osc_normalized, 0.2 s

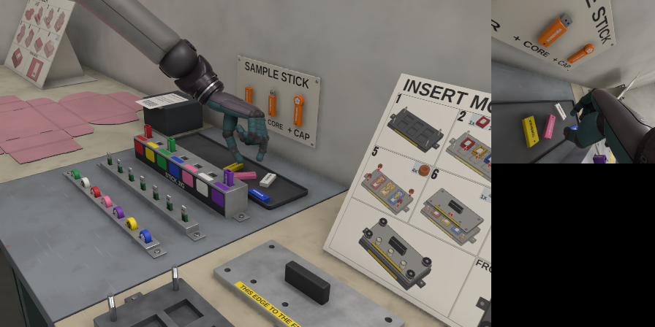R 704 -67 60, -10 -34 -93, 72 -67 17, 13, tips 15 27 124, 15 67 125, 6 44 74, -9 40 66, -21 39 60. Base. Camera 145 -735 447, 58 70 -42, 78 -63 1

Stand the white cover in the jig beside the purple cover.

[0.043, -0.084, -0.041, 0.088, 0.030, -0.204, 0.72, 0.000, 0.000, 0.000, 0.000, 0.000, 0.000, 0.000, 0.000, 0.000, 0.000, 0.000, 0.000, 0.000, 0.000, 0.000, 0.000, 0.000, 0.000]
